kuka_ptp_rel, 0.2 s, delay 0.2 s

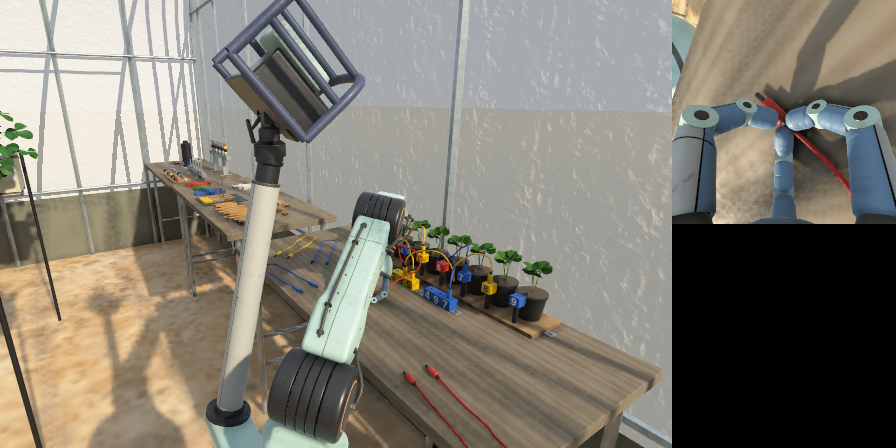R joints -41 40 64 9 97 30, 333 373 7, -57 -12 -81, 80 16 -58, 9, tips 0 -15 132, 10 5 132, -10 5 133. Torso joints 68. Base. Camera -275 -479 561, 50 81 -30, 85 -52 -1

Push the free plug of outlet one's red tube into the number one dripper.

PTP_REL {A1 -0.09, A2 -0.52, A3 -0.60, A4 0.06, A5 1.07, A6 0.25}
GRIP(0.0)
SET_thumb({thumb_x 0.0, thumb_y 4.3, thumb_z -2.0})
SET_index({index_x -0.9, index_y -0.8, index_z -2.4})
SET_middle({middle_x 4.8, middle_y -2.8, middle_z -2.5})
